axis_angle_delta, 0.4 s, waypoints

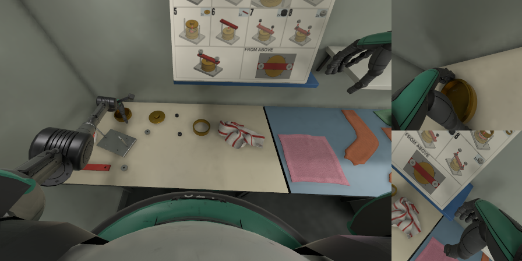R 419 -378 1193, 0 1 -100, 98 18 0, 65, tips 15 7 124, 21 86 126, 4 86 125, -13 87 122, -28 89 109. L 604 448 793, 0 0 -100, -86 -50 0, 96, tips 15 19 119, 21 -113 120, 4 -113 122, -13 -114 117, -28 -111 97. Base. Head 2 55. Camera 79 3 1430, 55 2 -83, 4 -100 0

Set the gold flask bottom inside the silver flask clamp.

right position: 0.0 0.0 0.0; thumb: 0.0 0.0 0.0; index: 0.0 0.0 0.0; middle: 0.0 0.0 0.0; ring: 0.0 0.1 0.0; little: 0.0 0.0 0.0
left position: 0.0 0.0 -0.3; thumb: 0.0 0.1 0.0; index: 0.0 0.0 -0.1; middle: 0.0 0.0 0.0; ring: 0.0 0.0 0.1; little: 0.0 0.0 0.0
base: 0.0 0.0 0.0
